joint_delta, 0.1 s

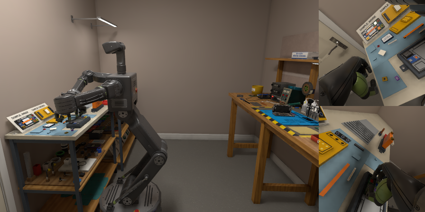R joints 98 6 -115 96 -85 104 0, 399 -74 27, 0 -3 -100, -3 -100 3, 10, tips 17 30 104, 18 66 108, 7 43 74, -10 40 66, -21 39 60. L joints 83 64 -90 142 47 -81 80, 380 201 77, 0 0 -100, -100 1 0, 12, tips 17 -28 106, 17 -66 108, 6 -43 74, -10 -40 66, -21 -39 59. Torso joints 429. Base. Camera -300 1425 518, 4 -97 -25, -100 -4 -1

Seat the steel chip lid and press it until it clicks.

R488495492493493494500502t501498503m500500499r500500500l500500499 L500498500498501500499500t500500500i500500500m500499500r500500500l500500499 B500500500
